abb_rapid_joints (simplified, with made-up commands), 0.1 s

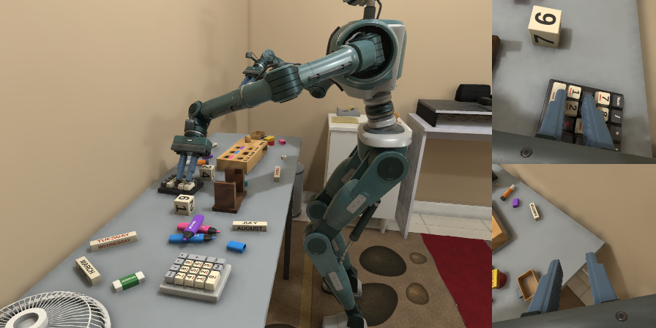R joints 30 41 -6 98 -100 83 -37, 535 -265 209, 43 63 -64, 82 -57 0, 29. L joints 73 47 -95 69 -132 85 116, 541 478 50, 6 63 -78, 99 -10 -1, 20. Torso joints 394. Base. Camera 163 1322 426, 21 -91 -35, -98 -22 0
T_ROB_R: MoveAbsJ [30.2,41.3,-5.7,97.6,-100.5,82.8,-36.9], v10, fine, tool0;
T_ROB_R: g_MoveTo 29.0;
T_ROB_L: MoveAbsJ [72.6,47.0,-94.9,69.2,-131.9,84.9,116.0], v10, fine, tool0;
T_ROB_L: g_MoveTo 19.7;
Set_torso [393.5];
Set_base [0.0,0.0,0.0];

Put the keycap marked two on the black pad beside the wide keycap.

T_ROB_L: MoveAbsJ [72.6,47.0,-94.9,69.3,-131.9,84.9,116.0], v10, fine, tool0;
T_ROB_L: g_MoveTo 29.9;
Set_base [0.0,-0.1,0.0];
